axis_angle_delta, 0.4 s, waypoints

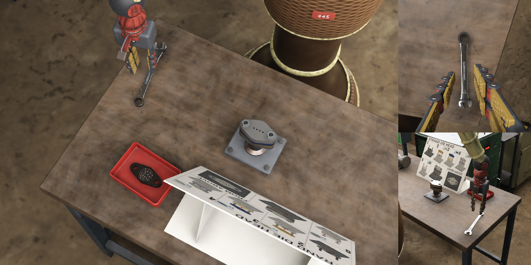R 394 -457 90, 0 1 -100, -11 -99 -1, 36. Camera 1139 -167 1356, -41 -8 -91, -15 99 -2

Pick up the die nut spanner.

position: 0.1 0.0 -3.3; rotation: -0.28 0.03 -0.96 1.5
